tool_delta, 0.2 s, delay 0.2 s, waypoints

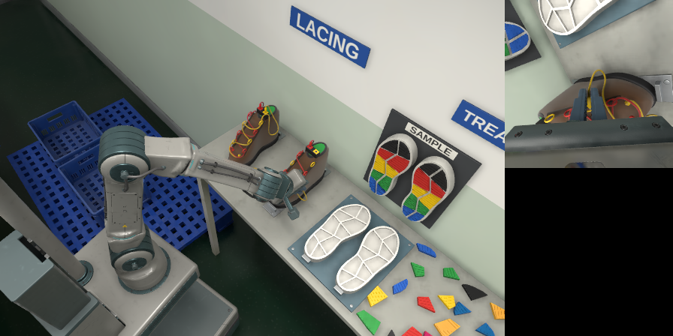R 144 926 630, 50 75 44, -72 64 -26, 7. Camera 1034, 0 79 61, 100 0 0

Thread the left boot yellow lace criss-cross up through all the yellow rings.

R493501500500500500493
